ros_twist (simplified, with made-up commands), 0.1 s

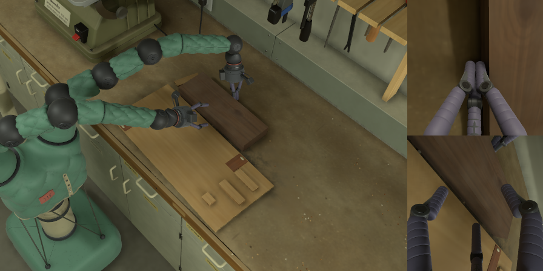R 383 596 75, 9 86 -51, -2 51 86, 79. L 387 791 30, 33 -17 -93, 37 -88 29, 2. Camera 1217 -285 1605, -40 43 -81, 69 72 5

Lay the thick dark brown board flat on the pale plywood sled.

right_twist: {linear: {x: 0.000, y: 0.000, z: 0.000}, angular: {x: 0.00, y: 0.00, z: 0.00}}
right_gripper: {position: 0.079}
left_twist: {linear: {x: 0.000, y: 0.000, z: 0.000}, angular: {x: 0.00, y: 0.00, z: 0.00}}
left_gripper: {position: 0.000}
